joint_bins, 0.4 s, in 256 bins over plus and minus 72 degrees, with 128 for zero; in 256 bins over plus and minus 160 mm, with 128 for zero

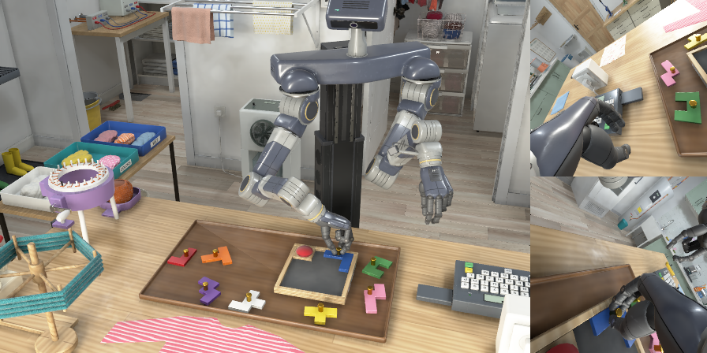R joints 55 43 -57 90 77 -94 -81, 468 -201 42, 21 8 -97, -9 99 6, 4, tips 15 35 124, 24 53 125, 6 55 125, -10 43 56, -22 42 51. L joints -51 49 37 100 -32 -98 -9, 522 40 149, 0 0 -100, -99 11 0, 28, tips 15 -25 125, 23 -68 125, 6 -68 125, -10 -40 66, -21 -39 59. Torso joints 623. Base. Camera 1776 -676 999, -87 18 -46, 21 98 -3

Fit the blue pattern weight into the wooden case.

129 130 126 128 130 129 128 0 128 128 128 128 128 128 128 128 128 128 128 128 128 128 128 128 128 128 128 128 128 128 76 128 128 128 128 128 128 128 128 128 128 128 128 128 128 128 128 128 128 128
